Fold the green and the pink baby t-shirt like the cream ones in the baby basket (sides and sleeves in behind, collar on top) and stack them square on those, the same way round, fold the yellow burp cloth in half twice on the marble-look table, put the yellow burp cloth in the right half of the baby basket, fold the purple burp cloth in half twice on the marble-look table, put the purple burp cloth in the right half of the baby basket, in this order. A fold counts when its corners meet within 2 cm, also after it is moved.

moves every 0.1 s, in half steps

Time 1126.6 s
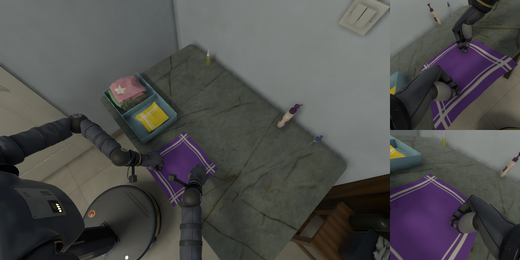C563 R494715296472594519556500583000t515542624i517552626m507545565r490542558l478542553e492656187 L454714300509598481410500456000t513458625i518449626m506455565r490458558l479459553e361678345

R498480499 L499480502501500498500
R495474496503502497500i501492497 L496476502503498497500
R492474491503504490500 L493476505505496494500
R489474485504508485500 L489476507506494490500
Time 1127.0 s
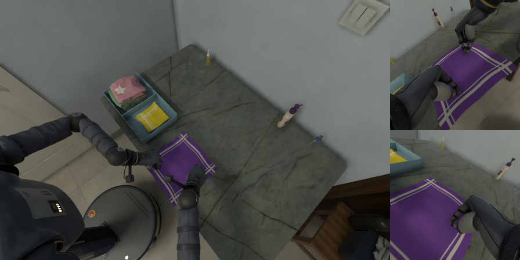C563 R493710295477595521557496582000t515542624i517552626m507545565r490542558l478542553e492654185 L453709301513598484411504454000t513458625i518449626m506455565r490458558l479459553e361677346

R486474480506508487500 L487478510509492489500t502497498i499502499m500501502r500501502l500501501
R485476474507508485500 L484480510510492488500t502498498i500502499m500501504r500501504l500502503
R480482468507508485500 L481482513510492488500m500501505r500501505l500502504
R478484464507508485500t500504499i501495498m500500501r500500501l501499500 L480486514507492488500t502494498i501505498r500501503e478498510
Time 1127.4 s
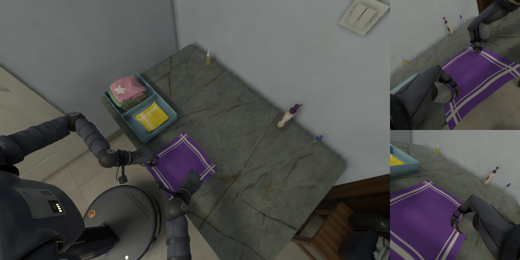C563 R490705289489596528562484577000t515542624i517552626m507545565r490542558l478542553e490651178 L449705304523597492415516450000t513459624i517448626m506457569r490459562l478461556e357678347

R478488464506508487500t500503499i501495499m500499502l501499501 L481490516508494491500t502494498m500500501r500501500l501500500
R480492465505506488500r500500502 L481494516508494491500m500500499r500500499
R485496471502504491500i501495499m500499502l500500502 L484498513506496492500
R488500480502504494500 L488500508504498495500t502495499i501504499r500499499l500499499
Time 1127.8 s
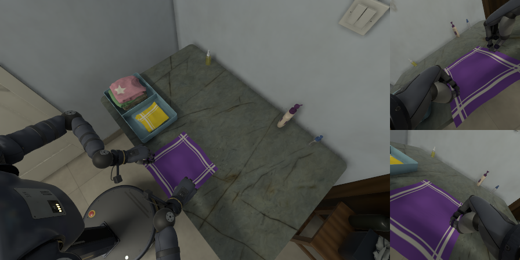C563 R486703282499595531563477574000t515541624i517552626m507544567r490542560l478541554e487647171 L446704307529596498418524448000t513458624i517448625m506457569r490459562l479460556e352678349

L495500503501498498500
Rt501503499r500499501
R500500500l501499500 Lm500499499
Lt501496498
Ri500497499
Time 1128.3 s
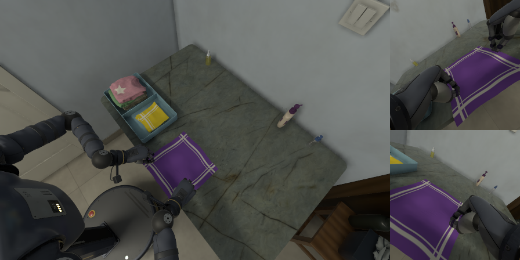C563 R486703281499595532564476573000t515540624i517551626m507544567r490541561l479540555e487647170 L446704308529596498419524447000t513458624i518448626m506456568r490459561l479460555e351678349

Rt500504498
R499500502i501497499 L499500502 B500500499
R499500504500498500500 L497500503 B500500497
R498500506i501498499m500500501 L496500505500498500500i500503499 B500500493
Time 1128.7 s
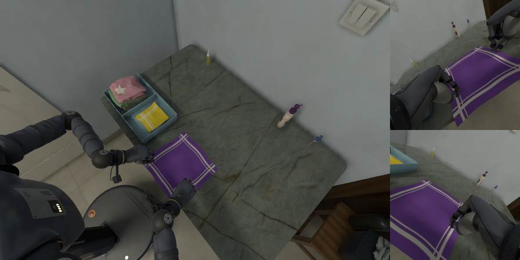C563 R486703281499595532564476573000t515539624i518550625m507544567r490541561l479540555e487647170 L446704308529596498418524447000t513459624i518448626m506456568r490459561l479460555e351678349

R496500507500498500500 L495500506 B500500489
R497500510500498500500 L494500508500498500500 B500500486
R494500516500496500500 L491500511500496500500i501503499 B500500483
R492500522500494500500 L488500514500494500500t502496499 B500500481
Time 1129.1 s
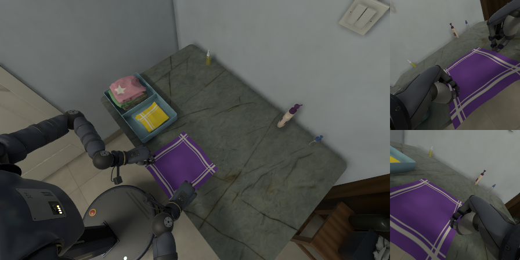C563 R487703278500595531565476572000t515539624i518549625m507544568r490541561l479540555e485649167 L447704306529596498418524449000t513459624i518448626m506456568r490459561l479460555e354678350

R491500524500494500500t500504499 L484500516500494500500 B500500480
R490500528500494500500 L482500519500494500500 B500500479
R489500532500494500500i500500499 L482500521500492500500t501496498 B500500479
R487500534500492500500e512516529 L481500523500492500500 B500500479
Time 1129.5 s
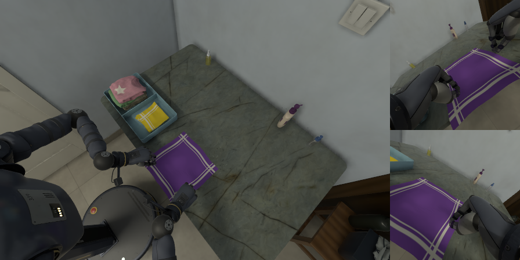C563 R487703277500595531566476571000t515538624i518549625m507544568r490541561l479540555e482654164 L448704305529596497417524450000t514459624i518448626m506456568r490459561l479460555e358678352

R487500534500492500500t500504498i500501500l500500501 L481500523500492500500e480492512 B500500480
R489498532500492500500 L481500523500492500500 B500500481
R490500531500492500500 L482500521500492500500 B500500483
R491500529500494500500 L482500519500494500500t501497499 B500500486
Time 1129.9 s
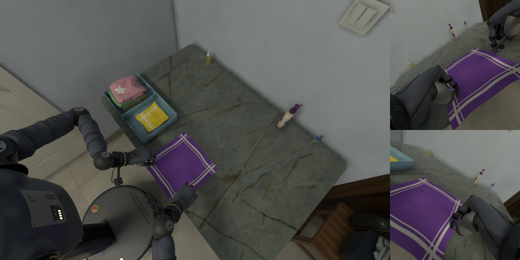C563 R487703277500595531566476571000t515538624i518549625m507544568r490541561l478540555e480657164 L448704305529596497417524449000t514459623i518448626m506456568r490459561l479460555e360677354

R490500528500494500500l501500500 L485500518500494500500 B500500489
R491500524500494500500 L486500517500494500500 B500500492
R493498518500496500500 L490500512 B500500495
R496498515 L492500509500496500500t501496499i500502499
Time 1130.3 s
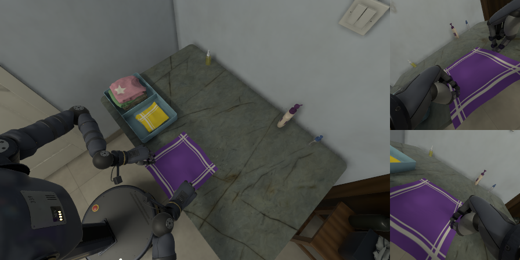C563 R487703279500595531565476572000t515538624i518549625m507544568r490541561l479540555e480660165 L447704306530595498418524448000t514459623i518448626m506456568r490459561l479460555e359677355

R495500512500498500500 L492500506
R497500510l500500499 L495500506
R498500506500498500500 L496500505
hold
